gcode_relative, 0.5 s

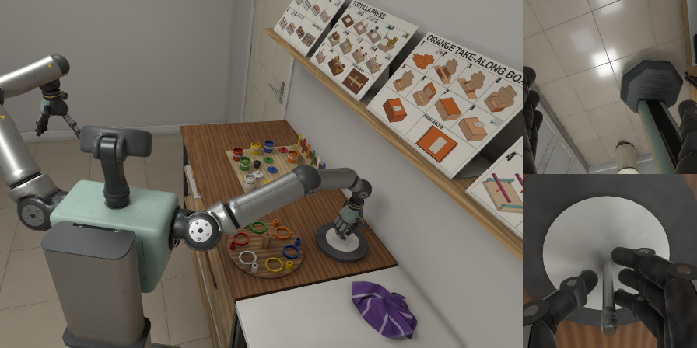R 438 -758 62, -1 3 -100, -40 91 4, 19, tips 0 -21 145, 23 11 144, 0 16 146, -23 9 144. L 490 412 319, 0 0 -100, 0 -100 0, 126, tips 0 76 145, 23 -74 147, 0 -74 147, -23 -74 147. Base. Camera -695 -384 1104, 82 0 -58, 9 -99 12

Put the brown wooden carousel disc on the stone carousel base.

T1 G91 G1 X-0.5 Y0.7 Z67.6 A0.0 B0.0 C0.0 S34.7
T1 M100 (thumb) 0.0 -2.5 0.6
T1 M100 (index) 0.0 7.5 0.9
T1 M100 (middle) 0.0 4.2 0.4
T1 M100 (ring) 0.0 7.5 0.2
